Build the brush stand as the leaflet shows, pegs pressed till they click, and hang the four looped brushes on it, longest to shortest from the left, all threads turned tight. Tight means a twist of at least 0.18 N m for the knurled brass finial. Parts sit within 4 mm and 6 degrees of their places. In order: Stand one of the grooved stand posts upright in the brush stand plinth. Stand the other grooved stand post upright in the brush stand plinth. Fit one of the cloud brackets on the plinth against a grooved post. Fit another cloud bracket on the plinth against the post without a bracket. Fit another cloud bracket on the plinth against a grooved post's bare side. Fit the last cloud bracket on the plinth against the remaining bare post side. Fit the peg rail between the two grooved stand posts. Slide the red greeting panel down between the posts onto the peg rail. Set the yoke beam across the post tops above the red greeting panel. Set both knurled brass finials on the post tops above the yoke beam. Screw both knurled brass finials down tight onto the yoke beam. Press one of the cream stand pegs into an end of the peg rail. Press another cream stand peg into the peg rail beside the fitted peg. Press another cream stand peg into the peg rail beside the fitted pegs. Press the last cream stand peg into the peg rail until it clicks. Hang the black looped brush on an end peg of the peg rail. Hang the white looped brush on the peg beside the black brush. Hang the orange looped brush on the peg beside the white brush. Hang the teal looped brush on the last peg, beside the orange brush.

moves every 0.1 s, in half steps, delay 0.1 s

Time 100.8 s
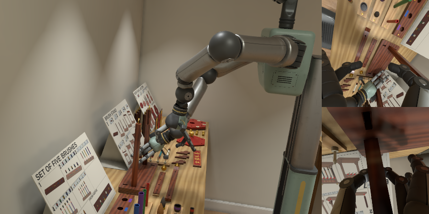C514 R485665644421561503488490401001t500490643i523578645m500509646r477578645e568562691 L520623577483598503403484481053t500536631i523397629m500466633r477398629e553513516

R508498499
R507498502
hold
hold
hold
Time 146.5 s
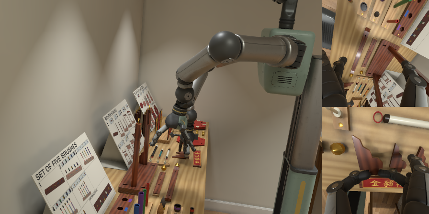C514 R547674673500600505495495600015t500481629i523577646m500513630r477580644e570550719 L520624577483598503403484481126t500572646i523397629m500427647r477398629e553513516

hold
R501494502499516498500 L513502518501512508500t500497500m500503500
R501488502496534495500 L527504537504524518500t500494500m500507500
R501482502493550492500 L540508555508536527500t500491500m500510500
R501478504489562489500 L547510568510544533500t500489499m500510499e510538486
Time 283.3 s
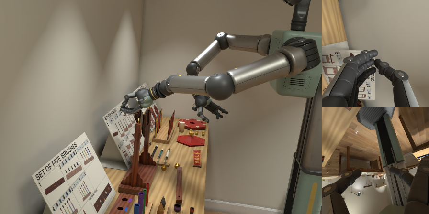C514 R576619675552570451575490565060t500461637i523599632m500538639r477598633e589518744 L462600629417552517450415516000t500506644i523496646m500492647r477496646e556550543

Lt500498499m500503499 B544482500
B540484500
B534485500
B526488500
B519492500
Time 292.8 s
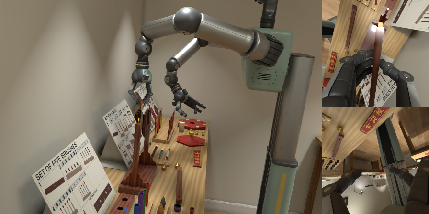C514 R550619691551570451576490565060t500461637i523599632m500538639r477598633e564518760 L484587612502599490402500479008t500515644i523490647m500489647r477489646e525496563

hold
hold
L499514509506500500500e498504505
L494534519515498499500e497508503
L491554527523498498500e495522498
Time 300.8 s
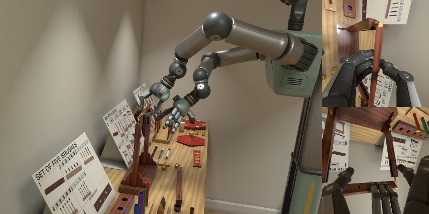C514 R510609609427564479528500404100t500441645i523599632m500558647r477598633e572545703 L490596603445584494416446512008t500515644i523490647m500489647r477489646e550497547

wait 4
L503496503
hold
hold
hold
L505500502499500498500
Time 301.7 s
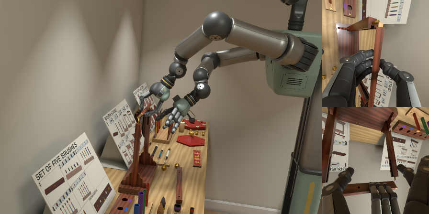C514 R510609609427564479528500404100t500441645i523599632m500558647r477598633e572545703 L490596603445584494417446512008t500515644i523490647m500489647r477489646e550497548

L507504502
L506504500
L503504497
L503504497
L504506499
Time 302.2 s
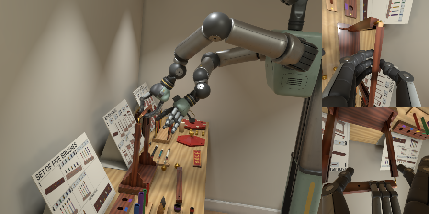C514 R510609609427564479528499404100t500441645i523599632m500558647r477598633e572545703 L491598603446584494416447512008t500515644i523490647m500489647r477489646e550498548

L504506500
L503504503
L505502507
L506500511
L505502509502500499500
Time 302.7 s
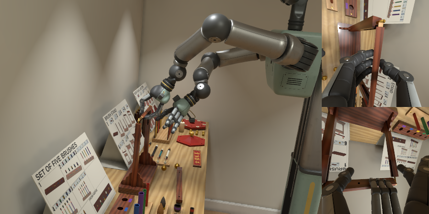C514 R510609609427564479528500404100t500441645i523599632m500558647r477598633e572545703 L491599603446584494416447512008t500515644i523490647m500489647r477489646e550499548

L501502504504500499500
L502504499506500500500
Le502500493
L504500499
hold
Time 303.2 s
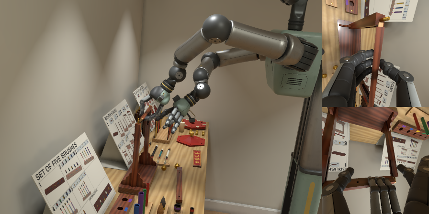C514 R510609609427564479528500404100t500441645i523599632m500558647r477598633e572545703 L491601604446584497416447510008t500515644i523490647m500489647r477489646e550500547

hold
L503498503501500497500
L504498500500500489500
L504496499497500482500
L501496497496500472500
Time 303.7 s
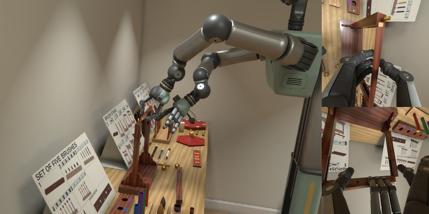C514 R510609609427564479528500404100t500441645i523599632m500558647r477598633e572545703 L491601604451587497413451510008t500515644i523490647m500490647r477489646e550500547

L498496501495500465500
L496498501493500464500
L496500501493500464500
L494502502495500465500
L494506502496500467500
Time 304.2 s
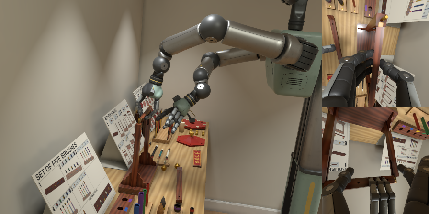C514 R510609609426564479528500404100t500441645i523599632m500558647r477598633e572544703 L490600603480598492402481512008t500515644i523490646m500490647r477489646e548500556

L496510500495500474500
L498510501497500480500
L499510503498500490500
L498510501
L502510499
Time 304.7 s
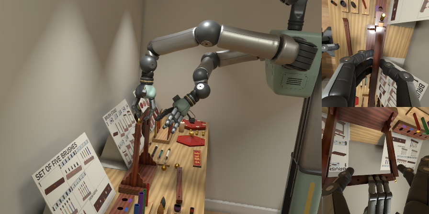C514 R510609610427564479528499404100t500441645i523599632m500558647r477598633e572545703 L489603604499599490401500512008t500515644i523490646m500490647r477489646e547505570

L504510499
L504510499500500500500
L502512499
L502512499
L503510501
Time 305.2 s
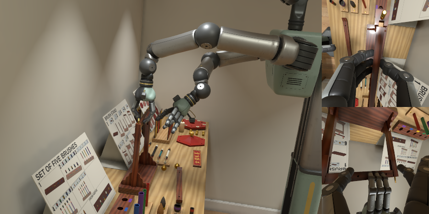C514 R510609609427564479528499404100t500441645i523599632m500558647r477598633e572545703 L489606604499599490401501512008t500515644i523490646m500490647r477489646e547507571

L504508500
L504510500
L504510499
L502510499
L503508501
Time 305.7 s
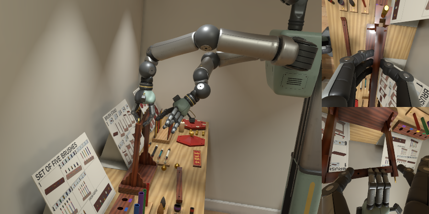C514 R510609609426564479528500404100t500441645i523599632m500558647r477598633e572545703 L489609604499600490401500512008t500515644i523490646m500490647r477490646e547509571

L505510502
L504510500
L504510499
L504510499
L503510501
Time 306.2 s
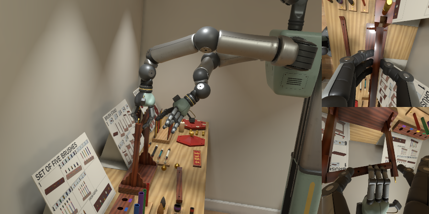C514 R510609609427564479528499404100t500441645i523599632m500558647r477598633e572545703 L489612604499600491401500512008t500516644i523490646m500490647r477490645e547511571

L503510501i500515493r500513495
L503508501
L504508500
L504510500
L504510499
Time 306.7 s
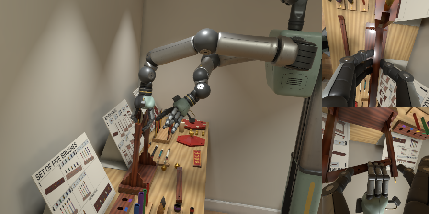C514 R510609609427564479528499404100t500441645i523599632m500558647r477598633e572545703 L489615604499600490401500512008t500515644i523490646m500490647r477490645e546513572

L504510499
L504510500
L503510501
L502510499
L504508499
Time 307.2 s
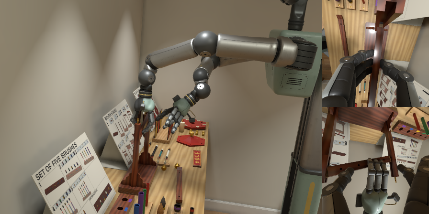C514 R510609609427564479528499404100t500441645i523599632m500558647r477598633e572545703 L489618604499600490401500512008t500515644i523490646m500490647r477489646e546515573

L504504499
hold
hold
L504498500
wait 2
L506498498
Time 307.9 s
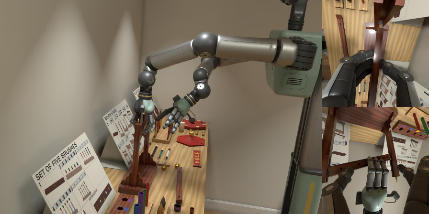C514 R510609609427564479528499404100t500441645i523599632m500558647r477598633e572545703 L489619604499600490401500512008t500515644i523490646m500490647r477489646e546516573

hold
hold
hold
L503492501494500500500
L503486501487498501500
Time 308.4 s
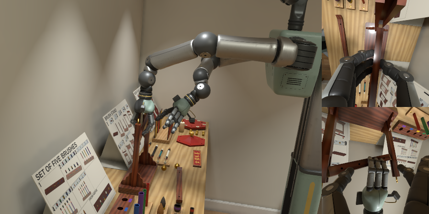C514 R510609609427564479528499404100t500441645i523599632m500558647r477598633e572545703 L489619604499600490401500512008t500515644i523490646m500490647r477489646e546516573

L503482501485498501500
L504482500486500503500
L504482500486500503500
L504484500486500503500
L504490500486500503500
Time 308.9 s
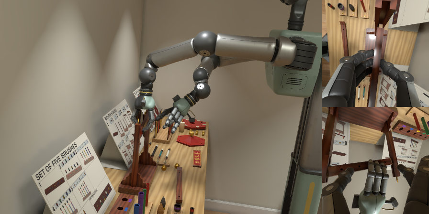C514 R510609610426564479528499404100t500441645i523599632m500558647r477598633e572545703 L489615603498598479401501512008t500515644i523490646m500490647r477489646e547515581

L504494500486500503500
L504496500490500502500
hold
L506498498
hold
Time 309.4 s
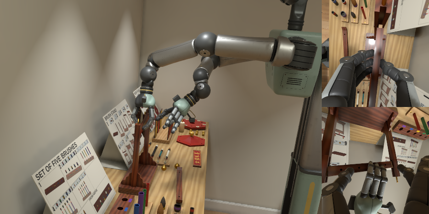C514 R510609610427564479528499404100t500441645i523599632m500558647r477598633e572545703 L488614604497596471401501512008t500515644i523490646m500490647r477489646e549516588

hold
L504498500
hold
hold
L506500500
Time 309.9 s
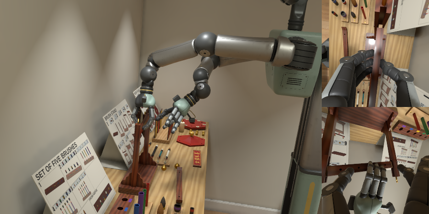C514 R510609609427564479528499404100t500441645i523599632m500558647r477598633e572545703 L489614604497596471401501512008t500515644i523490646m500490647r477489646e549516588

L507500497498498501500
hold
L506498498
hold
L506496500500498500500
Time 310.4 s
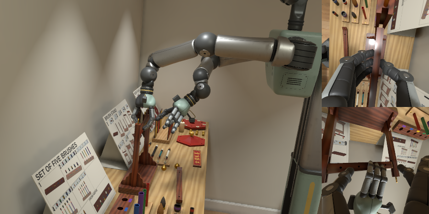C514 R510609609427564479528499404100t500441645i523599632m500558647r477598633e572545703 L489614604497595470401501511008t500515644i523490646m500490647r477489646e549516589

hold
L506498498
hold
hold
hold
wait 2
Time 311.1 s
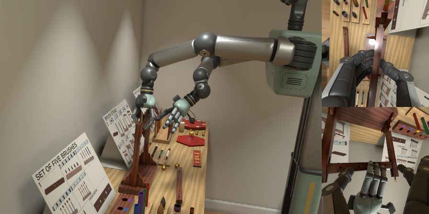C514 R510609609427564479528499404100t500441645i523599632m500558647r477598633e572545703 L489614604498595470401501510008t500515644i523490646m500490647r477489646e549516589

L506496498
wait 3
L506500498
L506504498
L506508498
L504510499
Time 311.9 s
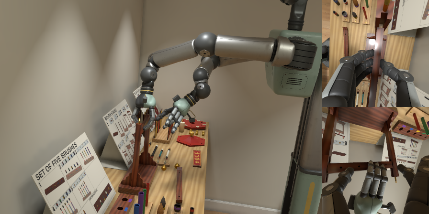C514 R510609610427564479528499404100t500441645i523599632m500558647r477598633e572545703 L489614604498595470401501510008t500515644i523490646m500490647r477489646e549516588

L504510499
L504510499
L506508498
L506508498
L506506498
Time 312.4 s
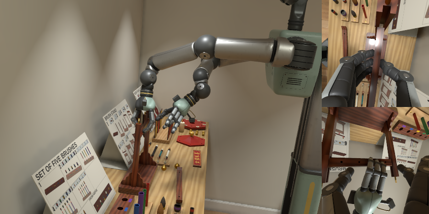C514 R510609610427564479528499404100t500441645i523599632m500558647r477598633e572545703 L489617604498595470401501510008t500515644i523491646m500490647r477489646e549519589

L506504498
Li500513495m500516493
hold
hold
L504498499500500500500
hold
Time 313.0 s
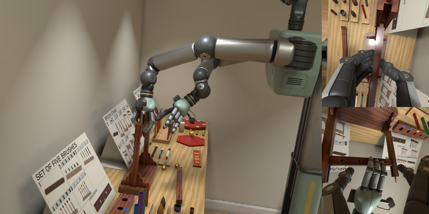C514 R510609610427564479528499404100t500441645i523599632m500558647r477598633e572545703 L489618603497595470401500510008t500515644i523491646m500490647r477489646e549519590

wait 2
Lt500477489i500512495m500514494r500513494
Lt500489496i500506498m500507498r500506498
Lt500501500i500500501m500500501r500499500
Li500499500m500499500
hold
Lt500500499i500499499m500499499r500499499
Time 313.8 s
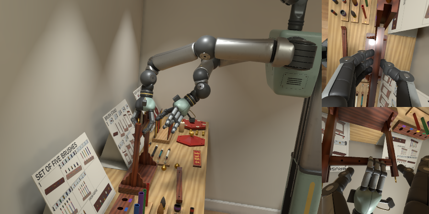C514 R510609610427564479528499404100t500441645i523599632m500558647r477598633e572545703 L489618603497595469401500510011t500517645i523489647m500489648r477487647e550519590

Lt500501500i500498500m500498500r500498500
Lt500506500i500493500m500493500r500493500
Lt500510500i500489500m500488499r500490500
Lt500509500m500490499r500492500
Lt500504500
Lm500498500
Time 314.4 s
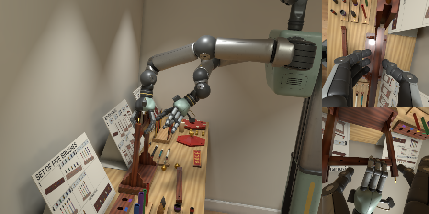C514 R510609610427564479528499404100t500441645i523599632m500558647r477598633e572545703 L489618603497595470401500510028t500525645i523480646m500479646r477479646e549519590

R503498501t500503500i500503497 Lt500498500
R512508515506494498500t500506500m500496500 L506490498
R525520533510486492500t500510500m500493500 L507478497
R538536556513478489500t500511500m500489500 L507458497504500500500
R550548575518470485500m500488499 L506438498510500498500
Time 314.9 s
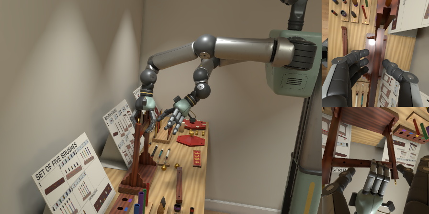C514 R512611613429567478532502405092t500445645i523599633m500555647r477598633e572544706 L489616603497595470401501510030t500525645i523478646m500477646r477477647e549518589

R558556585521466481500m500488494e523474572 L505424496516500496500
R557556583521466481500t500504498m500489490e524474568 L507420495522500496500
R555556584521466481500t500505496m500495495e526482558 L504428494525500497500
R556558581522466479500t500507493m500497495e525488550 L504444494520500497500
R556556581522466479500t500506494m500498498e522486541 L503466497511500496500
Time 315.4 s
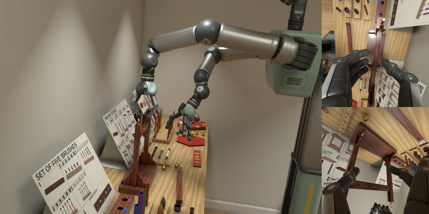C514 R527627635449581473560511421065t500455644i523599633m500538639r477598633e579539725 L490598603499599485401500511030t500524645i523478646m500477646r477477647e548503572

R555556584521466481500t500501503i500503497m500493497r500504497e520484535
R556558586521464481500t500500499i500504496m500500499r500505496
R555558584521464481500t500502497m500501500
R554556580521466481500t500505498i500503497m500496499r500501499
R556558581523466481500t500501497i500505496m500502500r500501499
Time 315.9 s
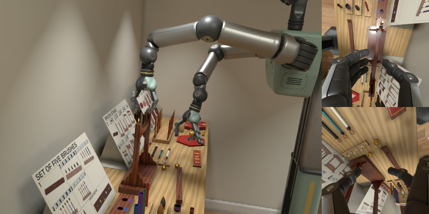C514 R542643657473593477584512447057t500460640i523598633m500535637r477602630e585536735 L489594603501599490401502511030t500524645i523478646m500477646r477477647e548501570

R556558581523466481500t500499499i500504496m500502501
R558558579521468481500t500499497m500503501r500502498e496500495
R556560579521468481500i500504496m500502500e494508489 L504498499
R553562578521466481500t500500498i500502498e503530492
R543566558516474485500r500503497e504544488
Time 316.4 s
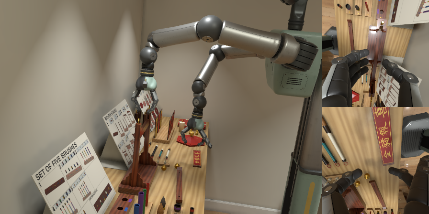C514 R557659680495600492598503478057t500462636i523598633m500536637r477601631e586536736 L490594603501599490401502511030t500524645i523478646m500477646r477477647e548500570

R524564529510488492500
R511558511i500502498
R503542501
R502526499
hold
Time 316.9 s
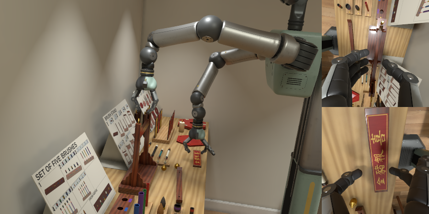C514 R563675689503600500599497490057t500462635i523596634m500537637r477601631e587546732 L490594603501599490401502511030t500524645i523478646m500477646r477477647e548501570

hold
hold
R502498499500498500500
hold
R501498497500500500500 L501500497
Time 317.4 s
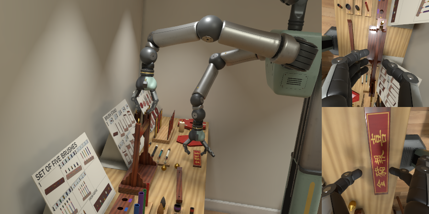C514 R563677689503600500600497491057t500462635i523596635m500537637r477601631e587547732 L490593603501599490401502511030t500524645i523478646m500477646r477477647e548501570

hold
Ri500504497
hold
L504498499
R506498500i500504496
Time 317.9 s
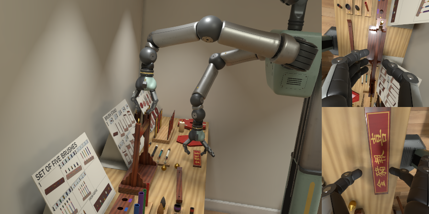C514 R563677689503600500600497491057t500462635i523598633m500537637r477601631e586547732 L489594603501599490401502511030t500524645i523478646m500477646r477477647e548501570

R518498502i500504496e515510511
R525498503e522516517
R519498504
R506498500501500502500
hold
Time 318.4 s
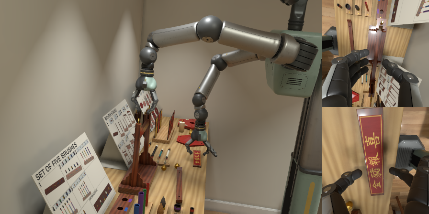C514 R566676690503600500600497491057t500462635i523599633m500537637r477601631e590549735 L489594603501599490401502511030t500524645i523478646m500477646r477477647e548501570

hold
hold
R502516499
R501530502
R503524501
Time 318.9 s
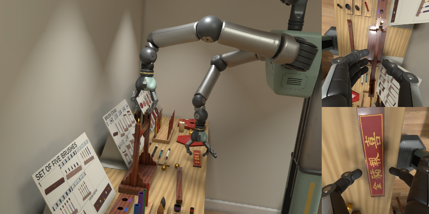C514 R566679690503600500600497491057t500462635i523599633m500537637r477601631e590550734 L489594603501599490401502511030t500524645i523478646m500477646r477477647e548501570

R499506498500500500500
hold
hold
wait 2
R502500499
R502504499
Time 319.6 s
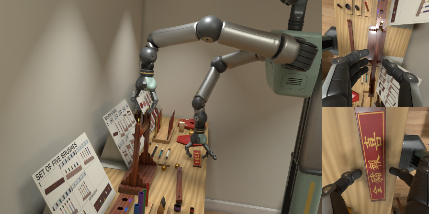C514 R566681690503600500600497491057t500462635i523599633m500537637r477601631e590552733 L489594603501599490401502511030t500524645i523478646m500477646r477477647e548501570

R504508499
R504508499
R502498499
Rt500499501
hold
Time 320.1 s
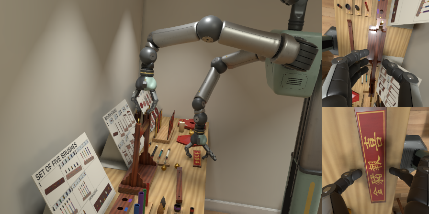C514 R566682690502600500600498491057t500462634i523599633m500537637r477601631e590553733 L489594603501599490401502511030t500524645i523478646m500477646r477477647e548501570

hold
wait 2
R504506499t500501498m500498498r500502498
R504514499t500505494m500495494
R504514499m500495494
Rm500495496
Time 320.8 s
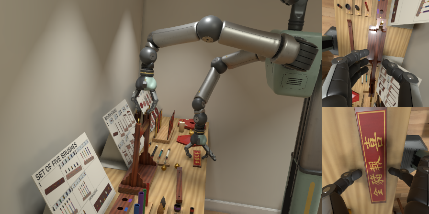C514 R566683690502600500600498491054t500463632i523599633m500535635r477600631e590553732 L489594603501599490401502511030t500524645i523478646m500477646r477477647e548501570

Rm500496498
Rt500502501m500496500
Rt500502501m500500499
Rt500503501m500501500
hold
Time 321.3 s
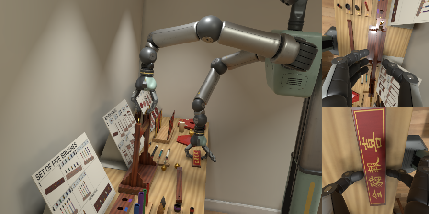C514 R566684690502600500600498491045t500467628i523599633m500530630r477600632e590554732 L489594603501599490401502511030t500524645i523478646m500477646r477477647e548501570

Rt500505500i500503497m500496499r500502498
Rt500507499i500501499m500491498r500499500
Rt500508498i500497502m500487496r500496503
Ri500495504r500494504
Rt500507498i500495504m500489496r500495504
Ri500497502r500497502
